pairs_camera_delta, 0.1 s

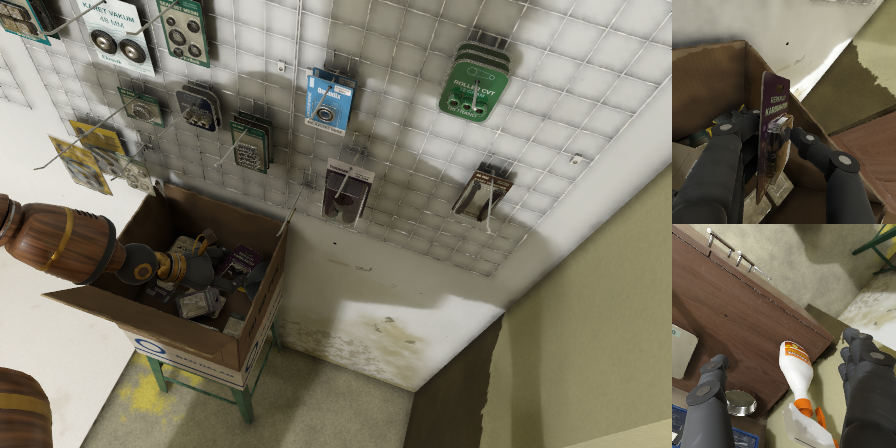R 361 577 607, -13 54 83, -35 -81 47, 126, tips 0 -75 145, 23 74 147, 0 74 147, -23 74 147. L -215 110 1047, 66 16 73, 52 61 -60, 8, tips 0 15 145, 23 -12 147, 0 -11 146, -23 -10 146. Camera 1884, 13 -54 -83

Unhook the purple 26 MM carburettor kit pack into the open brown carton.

R: position x=+0 y=+0 z=+0 | L: position x=-14 y=+4 z=+29 rotation rx=-5.2 ry=-5.1 rz=+3.1 grip=-8 thumb thumb_x=+0 thumb_y=-8 thumb_z=-3 index index_x=+0 index_y=+4 index_z=-1 middle middle_x=+0 middle_y=+2 middle_z=-1 ring ring_x=+0 ring_y=+3 ring_z=-1
